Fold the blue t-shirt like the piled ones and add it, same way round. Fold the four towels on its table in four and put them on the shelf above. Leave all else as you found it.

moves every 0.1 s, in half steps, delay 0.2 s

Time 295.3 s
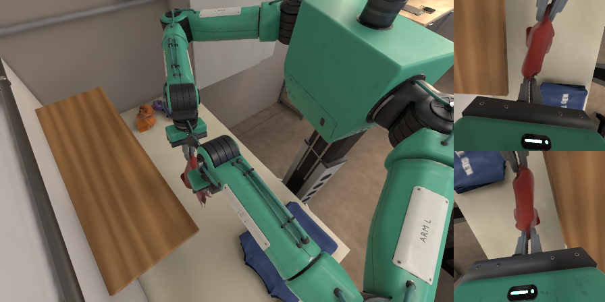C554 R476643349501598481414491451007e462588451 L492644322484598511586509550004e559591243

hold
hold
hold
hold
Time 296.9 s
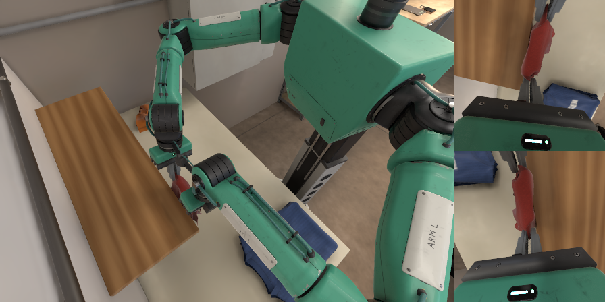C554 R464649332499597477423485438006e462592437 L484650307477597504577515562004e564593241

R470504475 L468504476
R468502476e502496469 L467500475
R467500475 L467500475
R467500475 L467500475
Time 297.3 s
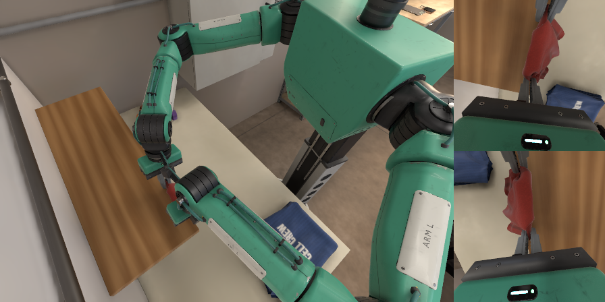C554 R458651327500598478423486438007e462593432 L478652302479598505577513562004e562593242

R467500475 L467500475e487496507
R465500476 L467498475e486496508
R467498475 L467498475e484496509
R467500475 L467500475
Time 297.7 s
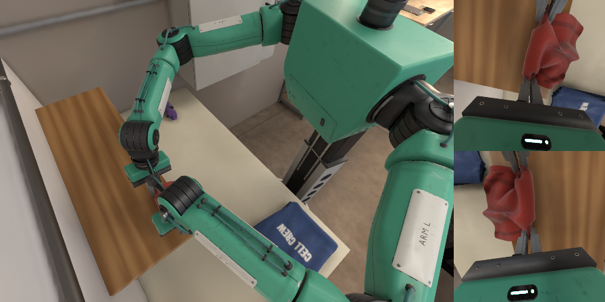C554 R450652320500598478423486438007e463592424 L470653296479598505577513562004e559593243

R466500473 L467500475
R467502475 L467500475
R467500475 L467500475
R467500475 L467500475
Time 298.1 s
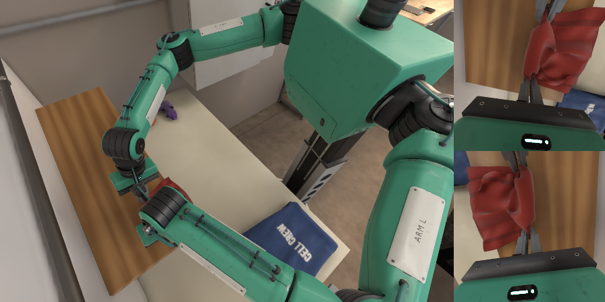C554 R442652314500598478423486438007e465592416 L462653290479598505577513562004e556592245

R467500475 L467500475
R469500478 L469500478
R482500488 L482498486
R496498498
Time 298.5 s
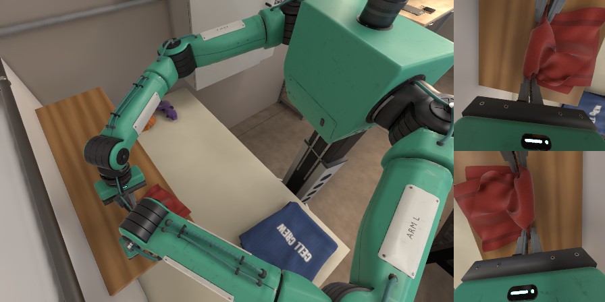C554 R435653308500598478423486438007e468592407 L455654283479598505577513562004e553593247

L502496503
hold
hold
hold
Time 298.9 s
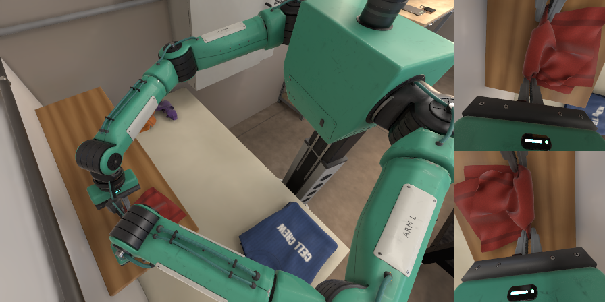C554 R433653307500598478423486438007e468592406 L453654282479598505577514562004e553593248

L500498503
R500498503
L501498504
hold
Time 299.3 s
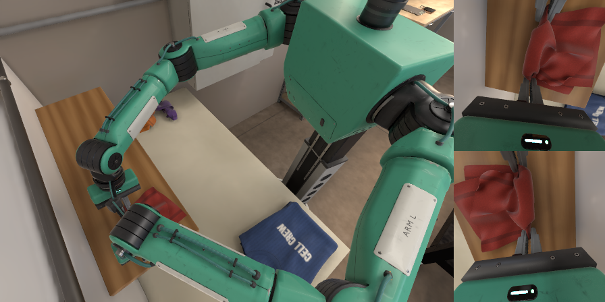C554 R433653307500598478423486438007e468592406 L453654282479598505577514562004e552593248

hold
hold
R497500500 L496500498
R493504497 L491504494
R491506494 L490504493
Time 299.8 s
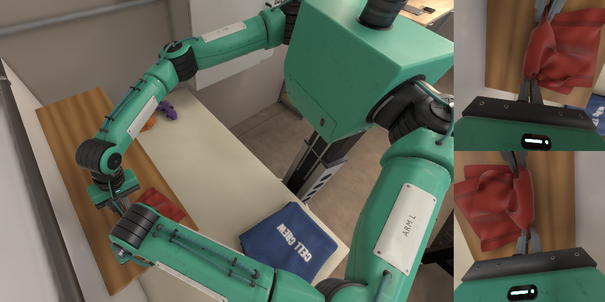C554 R433653307500598478423486438007e468592406 L453654282479598505577514562004e552593248

R491506494500502500503 L490504493501500502506
R494502495 L492502496500500503500
R496500498498500501509 L495500496497500502514
R496496498498500504500 L496496498497500502500
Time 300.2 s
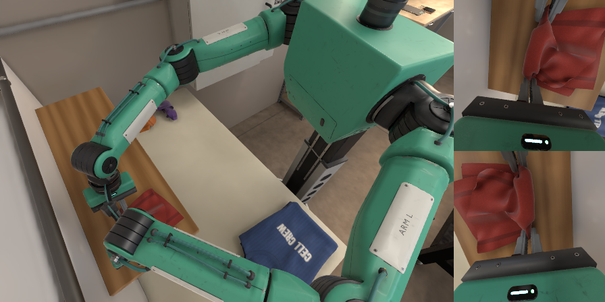C554 R430654305500598478422486439010e470593402 L450655280478597505577514562010e551594249

R496496501498500504509 L497494500498500504508
R497494500497500502500 L497494500
R497494500497500502500 L499494498497500502500
R498488501496500505500 L498488501496500505500
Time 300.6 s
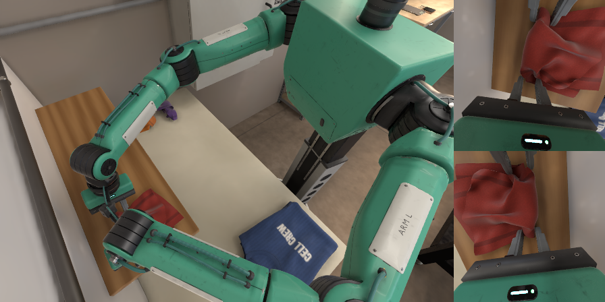C554 R429654304498597476423484439026e470593402 L449655279476597504577517562026e551593249

R500480503494500509500e493488510 L498480501493500507497e500488497
R497480500489500513497 L495480496491500511500e502488496
R491486494488500514495 L491486494489500515500e499494498
R487494492491500511500 L487496492489500513500
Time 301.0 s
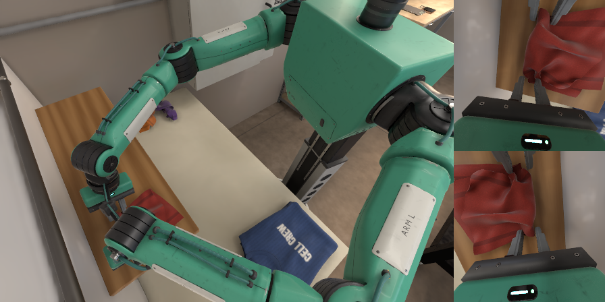C554 R428651303492596472424476439024e468591405 L448652278471596499576524561023e552591248

R485498489493500507500 L483498490493500507500
R483502487495500506500 L482500486495500506500
R483502487495500506500 L483500487496500505500
R493500493 L491500494498500504500
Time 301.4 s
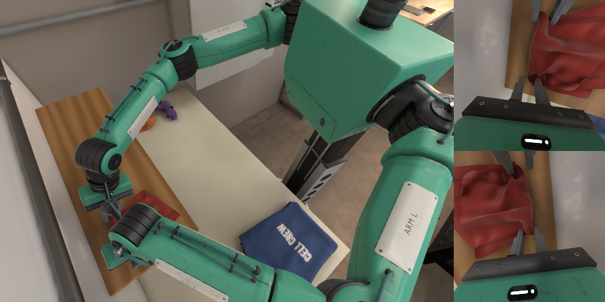C554 R424651300486593467426468441021e469591405 L444652275464593494574533559023e552591248

hold
hold
hold
hold
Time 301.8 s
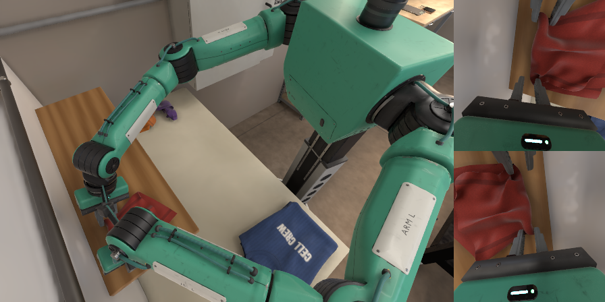C554 R423651299485593466426466441021e469592404 L443652274462592493573534559023e552591248

hold
L502500503
R502500503 L502502503
R504504505 L504504502
R504506505 L502504503
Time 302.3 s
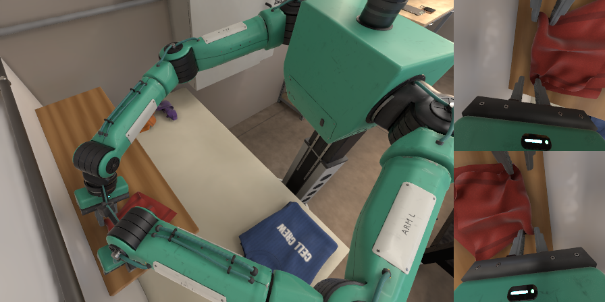C554 R423651299485593466426466441021e469592404 L443653274462592493573534559023e552592248

R504504505 L502504503499500498500
R502504503 L502506503
R501504504 L504506505
R502504503 L504504505
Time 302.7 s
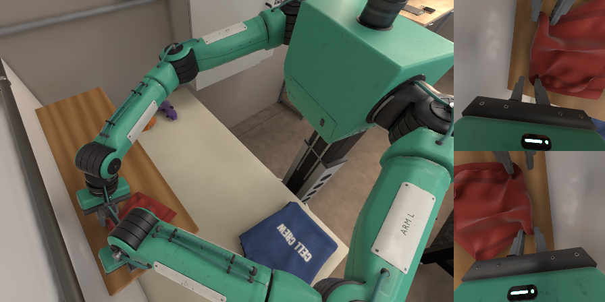C554 R423653299485593466426466441021e469593404 L443654274463593493574534559023e552592248

R504502505 L502502503
hold
hold
R502498503
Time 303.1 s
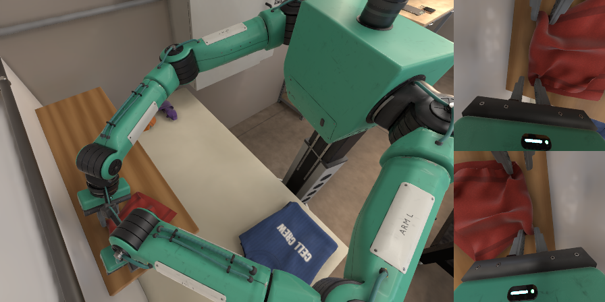C554 R423654299485593466426466441021e469593404 L443655274463593493574534559023e552593248

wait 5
R505470506500500500507 L508468504500500500505
R508442514502500499513 L516440508500500497511
R512430523504498495500 L524428512504500495500
R521434532504498492500 L532434517505500494500
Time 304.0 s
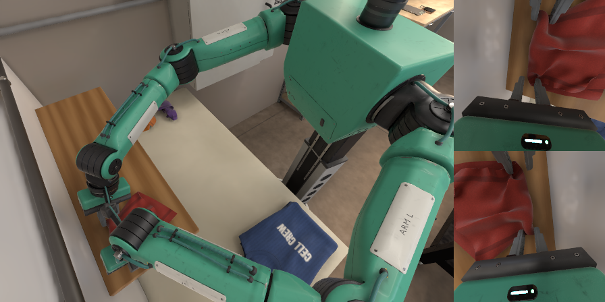C554 R424650300485593466426466441034e468591406 L444651274463593493574534559033e552590247

R522442541507500493500 L543442516507500493500
R526450550509500491504 L552450514507500490504
R528460556507500490500e485478541 L559460514507500490500e523480484
R528468563506500491500 L565468515506500491500e528480480
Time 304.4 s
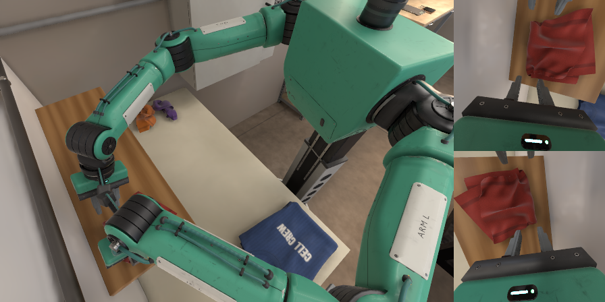C554 R428637307490595470425473440038e465585413 L452638277468595497575528560038e557585243

R529476568506500491500 L571476516506500491500
R528482563506500491500 L569484517507500493500
R519490540 L543492511504500495500
R509496516 L515496504
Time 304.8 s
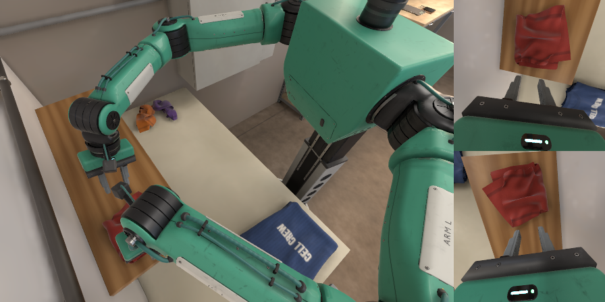C554 R433631320496596474424480439038e462582425 L465632280474597501577520561038e565582238

hold
hold
hold
Re503526488
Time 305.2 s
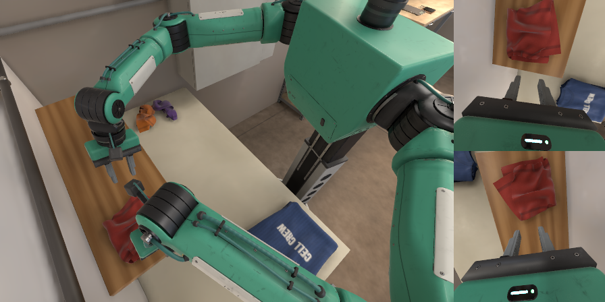C554 R435630323497597475423482438038e461582427 L469631281476597502577518561038e566582238

R502496503e508554484
Re512566479
Re516568478
Re518566474
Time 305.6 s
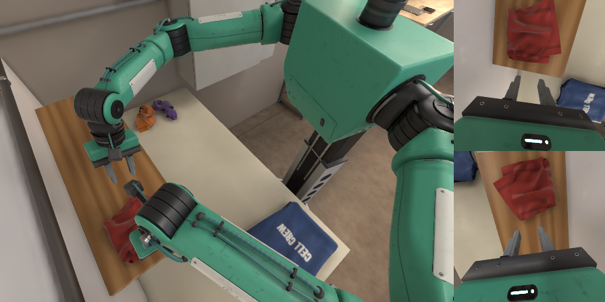C554 R435630323497597475423482438038e463591425 L469631281476597502577518561038e566582238

Re522564469
Re524560465
R502496503e527556466
Re529552462
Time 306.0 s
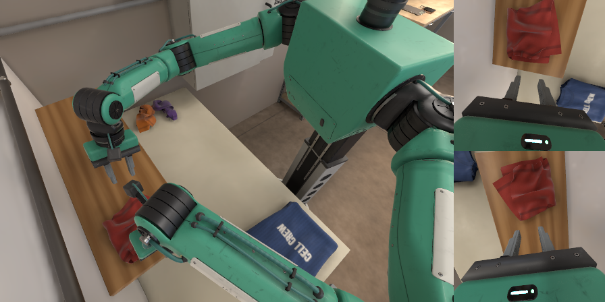C554 R435630323498597475423482438038e467605421 L469631281476597502577518561038e566582238

Re522536469 L502498503
R501500502
hold
hold
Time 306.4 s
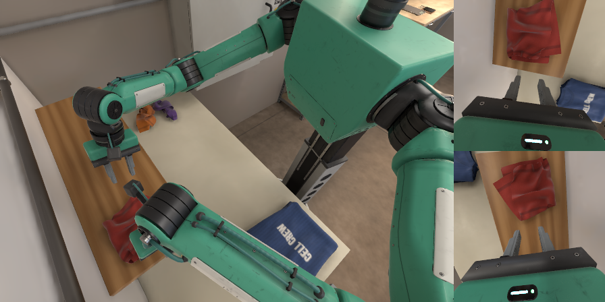C554 R435630323498597475423482438038e471612416 L469631281476597502577518561038e566582238

hold
R503502532498516497500 L514496509503500498500
R503504559494530495500 L526494516505502496503
R503508572494536495500 L532494521505502496500
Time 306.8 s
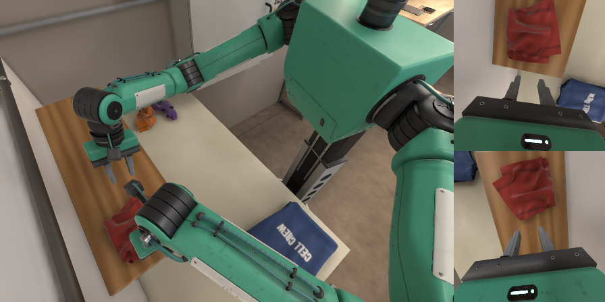C554 R435630323497597475423482439038e472613416 L469631281476597502577518561038e566582238

R502506570494536495500 L532494524506502498500
R500508569494534492500 L530496521506502498500
R502508568494534492500 L527496517505502496500
R502510565493534493500 L527496517505502496500
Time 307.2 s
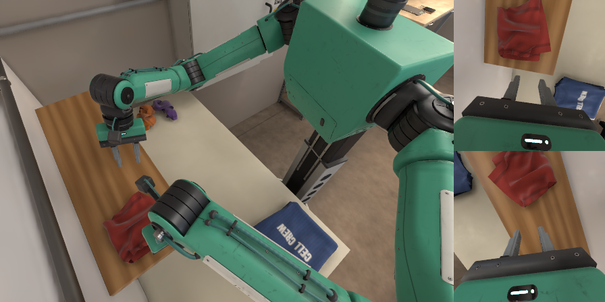C554 R435633340494596471408484465038e473622431 L476630285478597507578513561041e570583236

R501512566493536493500 L528498519505502496500
R501510566495536494500 L528498522505502496500
R502510568495536494500 L527496520505502496500
R501512566494534492500 L527496517505502496500
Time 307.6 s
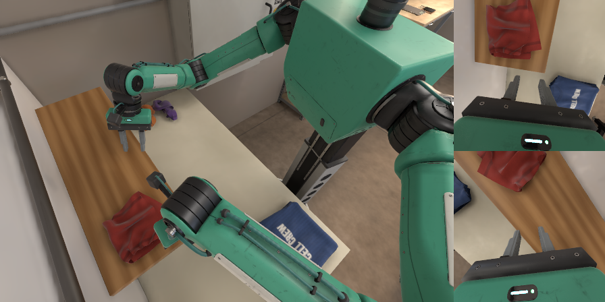C554 R434635353491595469401488492038e477629443 L481630289480597511579509560041e572584235

R501512563493534493500 L527498517505502496500
R501512563494534495500 L526500518506502495500
R500512564495534494500 L524498520505502496500e502496499
R498512563494534492500 L524498520505502496500
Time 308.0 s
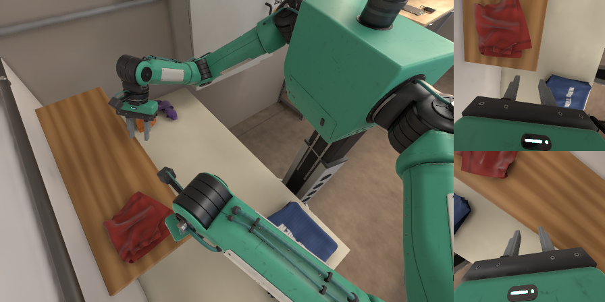C554 R434638367487593467402493518038e482634455 L487630292483597515580504560041e574584234

R500514564494536492500 L523498518505502496500
R501514563495536494500 L522498516506502498500
R500514562498536497500 L523498518504502499500
R499514560499536498500 L523500518503502500500
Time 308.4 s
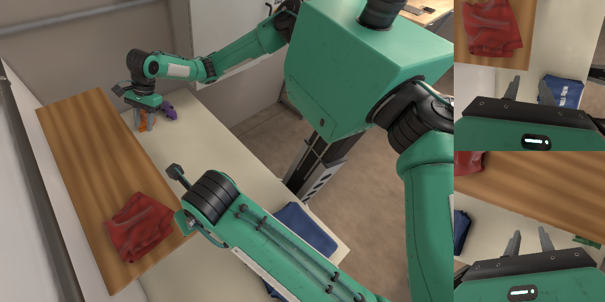C554 R434641380483593467410499543038e488639465 L491630296485597519581501558041e576584233

R499514560499536498500 L523500518503504500500
R497516561502536499500 L520502518
R500518562502536499500 L520502518501502502500
R499518560500536497500 L518502519501502502500
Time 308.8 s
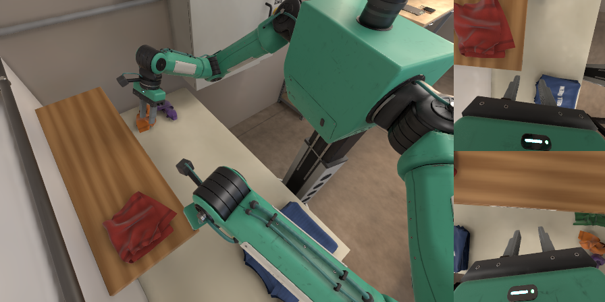C554 R433645393476593472425501566038e493641474 L495630300486597521582500557041e578585233

R499516560500536497500e530512521 L518502519503504500500
R499518560502536499500 L518504519503504500500
R499518560502536499500 L518506519
R497520561502536499500 L518506519502502503500
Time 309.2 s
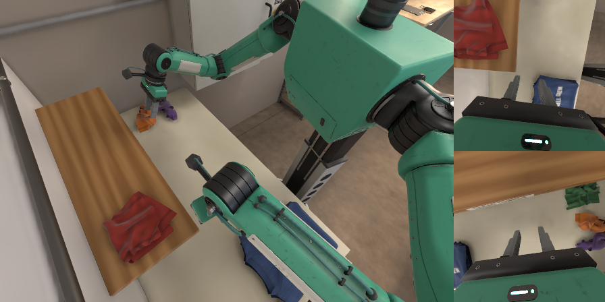C554 R432649406471593479445501583038e500644480 L499631303485596523584499555041e579585233

R496520560502536499500 L517506520502504503500
R498520558502536499500 L517506520503504500500
R498520558500536497500 L517508520503504500500
R498522558499536498500 L514510519
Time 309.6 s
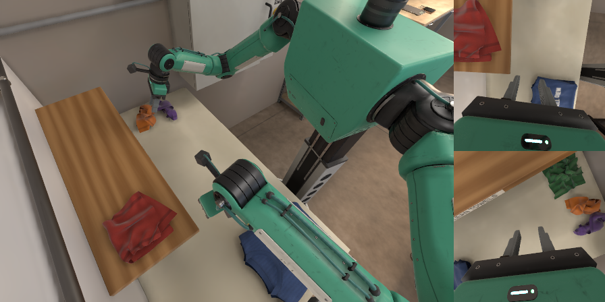C554 R431653419468594488469501595038e506645485 L502633307485596525585500553041e580587232

R498522558502538499500 L514510519501502502500
R498522558502538499500 L514508519503502500500
R498522558502536499500 L514508519504504502500
R497524557502536499500 L512510521
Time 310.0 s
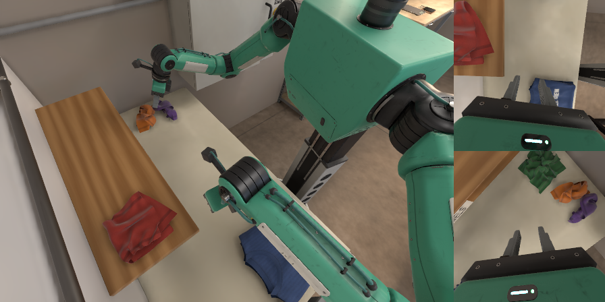C554 R430658431467594498497501600038e511647488 L505635312484595527586499552041e580588233

R497524557502536499500 L512510521501502502500
R495524555500536500500 L512510521501502502500
R497524557500536500500 L511512519503504500500
R497524554500536497500 L511512519503504500500
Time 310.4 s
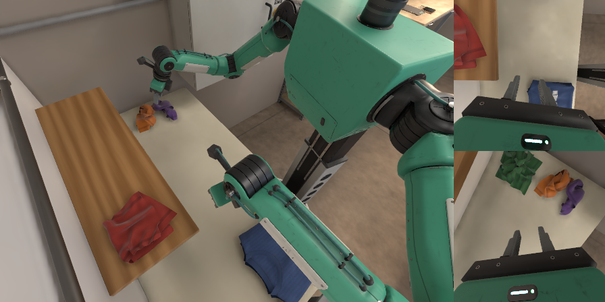C554 R428664443469595507523501597038e516649490 L507637316484594528587500550041e580590233

R496522550500532497500 L510510517501502502500
R499514530502520499500 L505506511
R503504510
L503498500
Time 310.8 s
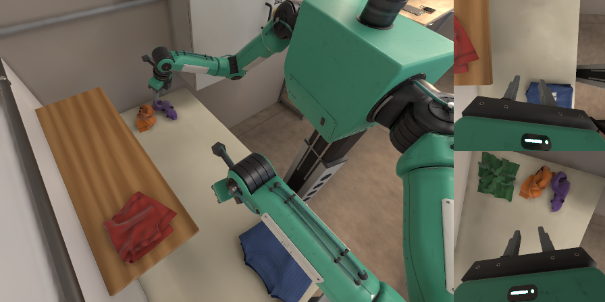C554 R427669453472595513544500590038e518650490 L508640319484594530588500548041e579592234

hold
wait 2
L503498498
R503496498
hold
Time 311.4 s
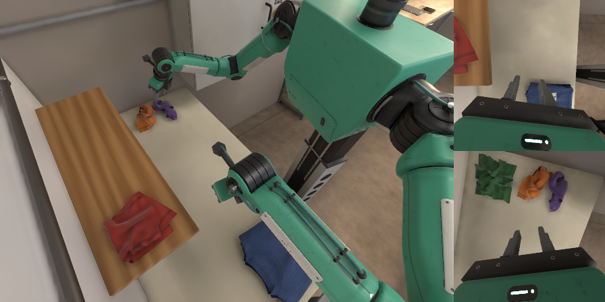C554 R427669453472595514544500590038e518650490 L508640319484594530588500548041e579592234

hold
hold
R503502500 L503502500
R503510500e497512500 L503510500e500506500
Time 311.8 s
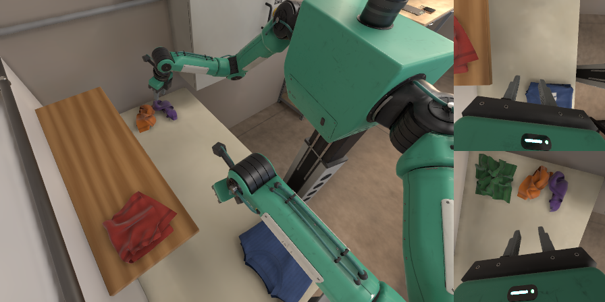C554 R428669453472595514544500590038e518650490 L508640319484594530588500548041e579592234

R503522500e497524500 L503522500e499520498
R503534500e496536498 L503534500e500534500
R500542500e498542497 L503544500e500542500
R502552499e500546497 L503552500e501550502
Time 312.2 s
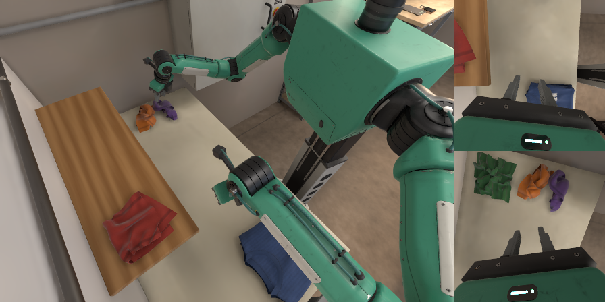C554 R428674453472595514544500590038e518655490 L508645319484594530588500548041e579596233

R503546500e500544497 L503548500e501548502
R503540500e499542498 L503540500e500542500
R503538500e496540498 L503538500e500540500
R503540500e498542497 L503540500e500542500
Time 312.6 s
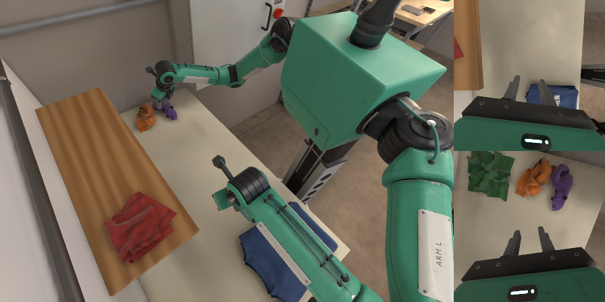C554 R428684453472595514544500590038e519664490 L508655319484594530588500548041e579606234

R503536500e496542498 L502538499e500540500
R503536500e496542498 L502538499e500540500
R501538502e496542498 L503538500e500542500
R502542499e499542498 L503542500e500544500
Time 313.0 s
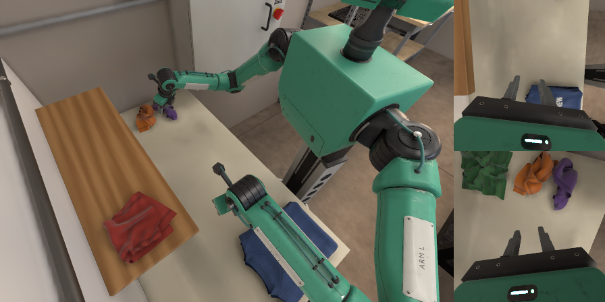C554 R428693453472595514544500590038e519673490 L508664319484594530588500548041e580615234

R502540499e499540498 L503542500e500544500
R503538500e497540500 L503538500e500540500
R503538500e496542498 L503536500e500540500
R503540500e498544497 L503540500e500544500
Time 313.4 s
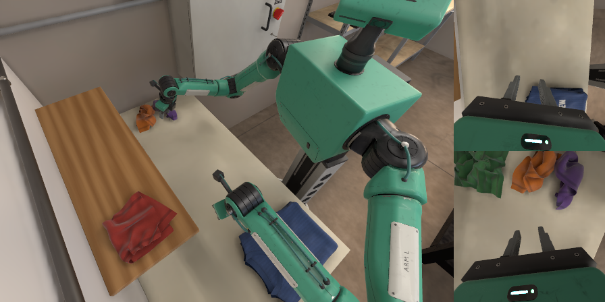C554 R428701453472595514544500590038e519680490 L509672319484594530588500548041e580622234

R500538500e496542498 L502540499e500542500
R500530500e494540499 L502532499e497538500
R503518500e493532500 L503520500e497528500
R503506500
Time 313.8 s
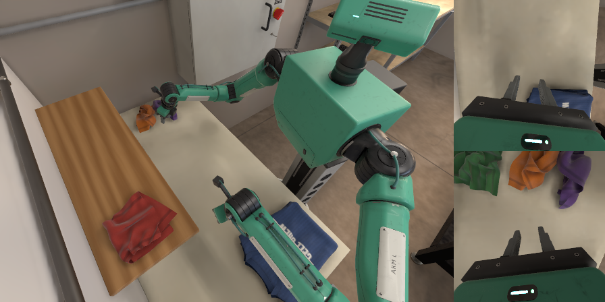C554 R427709453472595514544500590038e519689490 L509681319484594530588500548041e580630234

R503500500 L503500500
hold
hold
hold
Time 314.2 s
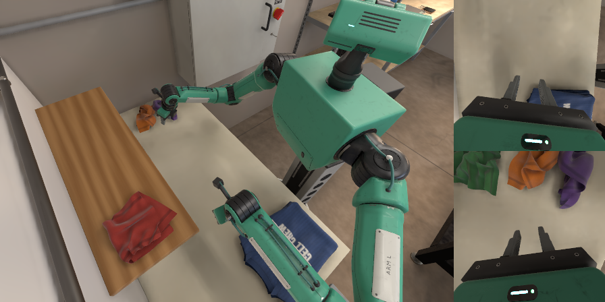C554 R428711453472595514544500590038e518693490 L509682319484594530588500548041e579634233

R505502514511494495500
R508504529523486491497
R509506536526482488500
R510508535526484488500
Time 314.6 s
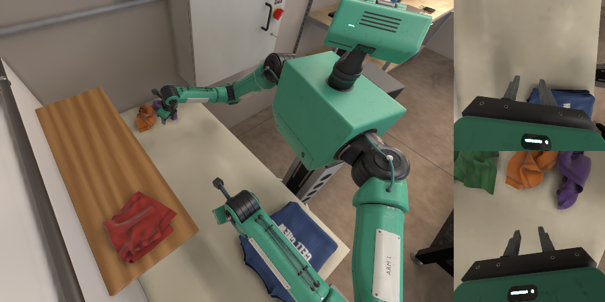C554 R428712456475595520540491591036e517691492 L509682319484594530588500548041e579634233

R509506533526484488500
R508506531528482487496
R506506533528482487500
R506508533526482488500
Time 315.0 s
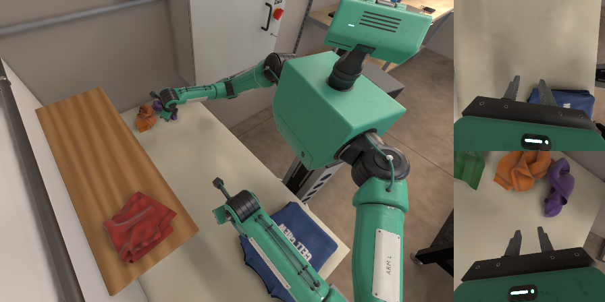C554 R430714463479591536526470592031e514686497 L509682319484594530588500548041e579634233

R505508534526484488500
R505508534526484488497
R503508532527482490500
R504508529527482493500
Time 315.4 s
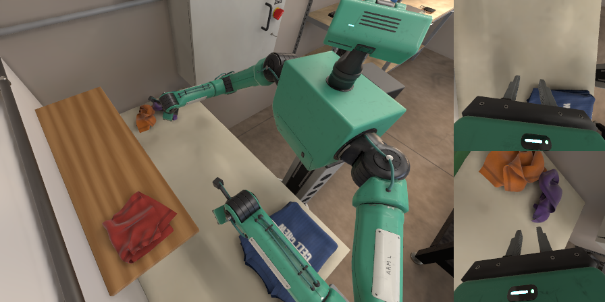C554 R430716470482584551511450586028e512681501 L509682319484594530588500548041e579634233

R502508530526482496500
R502510530528480497500
R502510530526478498500
R501510532527480500497
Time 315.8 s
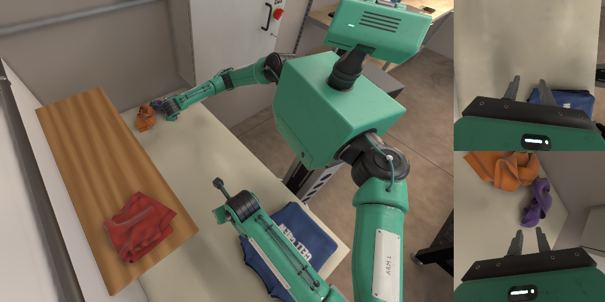C554 R430718476478575563499436576028e512678504 L509682319484594530588500548041e579634233

R499510530527480500500
R499512530527480500500
R498512531527478500500
R498512531527480500500
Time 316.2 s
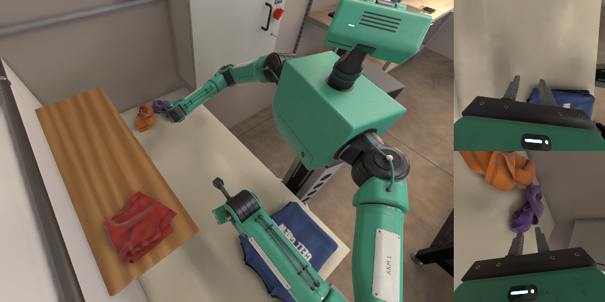C554 R430721483466559573487420559025e513673509 L509682319484594530588500548041e579634233

R498512528526480498500
R497510527524482500500
R497504517517488500500
hold
